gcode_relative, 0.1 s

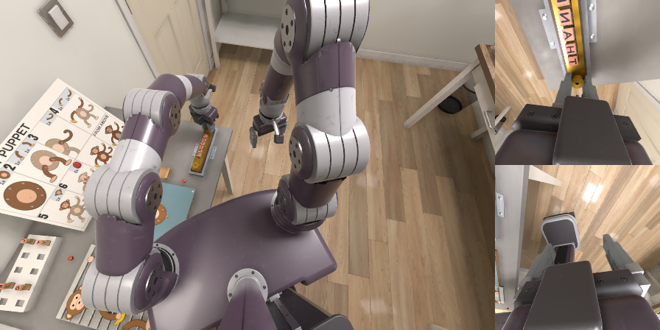R 332 -248 124, 0 0 -100, 0 -100 0, 94. L 512 -78 52, -1 0 -100, 81 58 0, 24. Base. Camera -1 -26 758, 38 -17 -91, -40 -92 0

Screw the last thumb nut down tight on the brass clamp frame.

T2 G91 G1 X0.0 Y0.0 Z0.0 A0.0 B0.0 C-11.9 S15.6
